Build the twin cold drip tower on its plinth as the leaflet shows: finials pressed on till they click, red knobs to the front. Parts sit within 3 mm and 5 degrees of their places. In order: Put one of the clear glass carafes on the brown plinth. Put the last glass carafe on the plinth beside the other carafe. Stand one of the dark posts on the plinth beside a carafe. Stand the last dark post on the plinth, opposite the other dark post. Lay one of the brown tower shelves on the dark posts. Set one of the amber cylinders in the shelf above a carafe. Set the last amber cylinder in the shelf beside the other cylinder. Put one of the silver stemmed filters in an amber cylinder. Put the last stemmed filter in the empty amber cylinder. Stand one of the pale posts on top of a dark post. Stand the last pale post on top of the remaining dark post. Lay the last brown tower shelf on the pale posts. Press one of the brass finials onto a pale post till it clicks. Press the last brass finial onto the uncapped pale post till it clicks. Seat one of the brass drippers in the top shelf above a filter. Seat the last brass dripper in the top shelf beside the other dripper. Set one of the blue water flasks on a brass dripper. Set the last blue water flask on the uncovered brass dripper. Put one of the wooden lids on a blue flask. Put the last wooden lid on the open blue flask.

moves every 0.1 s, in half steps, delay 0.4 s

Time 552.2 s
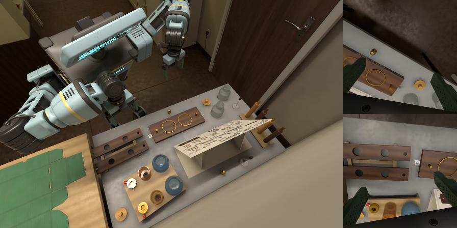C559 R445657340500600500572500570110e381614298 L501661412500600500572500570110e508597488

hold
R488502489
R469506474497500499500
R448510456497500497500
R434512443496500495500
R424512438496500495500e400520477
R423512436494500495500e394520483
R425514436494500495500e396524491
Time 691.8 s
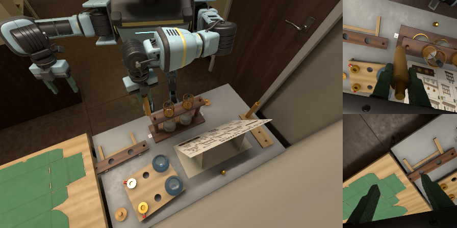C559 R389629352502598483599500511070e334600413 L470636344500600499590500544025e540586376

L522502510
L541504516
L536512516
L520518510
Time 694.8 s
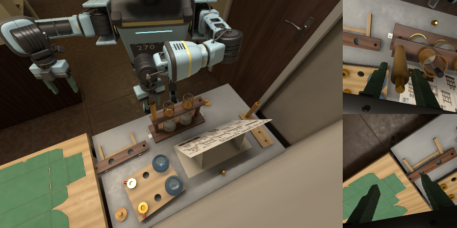C559 R389628352502598483599500511070e334600413 L476643347501600499590500544042e548588376

L576438516
L588446518
L595454520
L597460520e584486540
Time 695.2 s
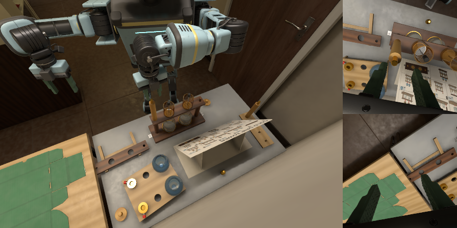C559 R389629352502598483599499511070e334600413 L482627348501600499590500544050e553580379

L599476521e582496541
L603488522e586506546
L603508520e582518545
L603524520502500499500e583530549
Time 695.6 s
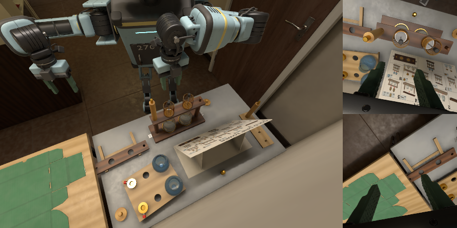C559 R389629353502598483599499511070e334600413 L502617352500600498590501544050e570576386

L598540519e578532553
L594548518e572536555
L592552519
L591552517
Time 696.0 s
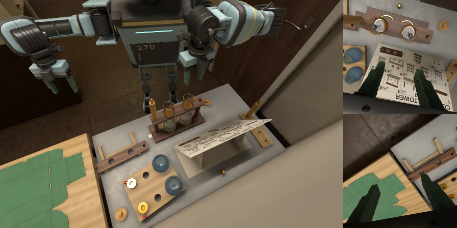C559 R389628353502598483599499511070e334600413 L524618357500600499590500544050e589580396

L591554517
L590554518
L590554518
L591554517
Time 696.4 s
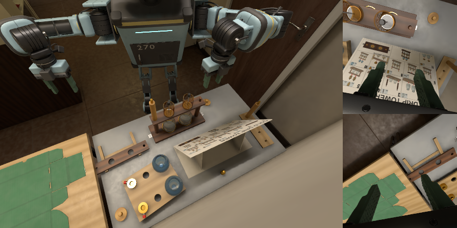C559 R389628353502598483599499511070e334599413 L544628361500600499590500544050e603589408

L592552519
L592552519e529520571
L590552518
L590552518
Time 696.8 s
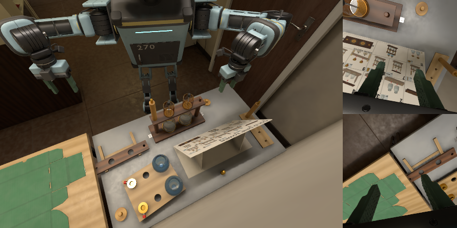C559 R389629353502598483599499511070e334599413 L564640365500600499590500544050e613597423

L591554517
L591554517500498500500
L591554517
L592554519500500500500
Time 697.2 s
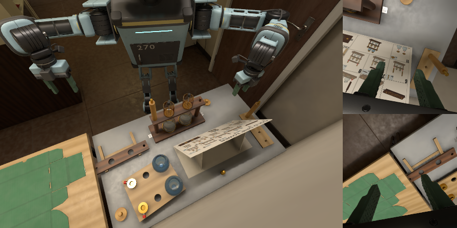C559 R389629353502598483599499511070e334600413 L583651369500600499590500544050e619602437

L592552519
L588550518
L574542514
L554532510
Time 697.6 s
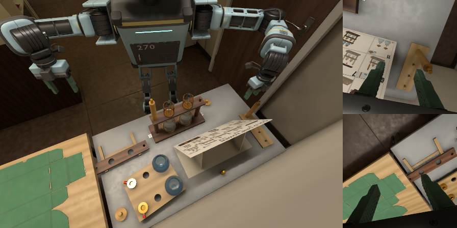C559 R389628353502598483599499511070e334600413 L603663373500600500590500544050e620606448

L529518505
hold
hold
hold
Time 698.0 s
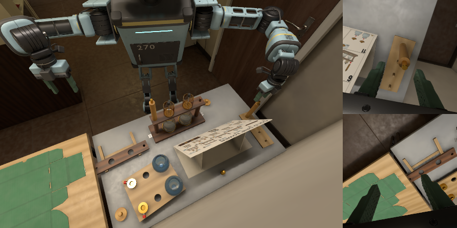C559 R389628353502598483599500511070e334600413 L619672376500600500590500544050e621607453

hold
L497524497
L496550493
L496566495
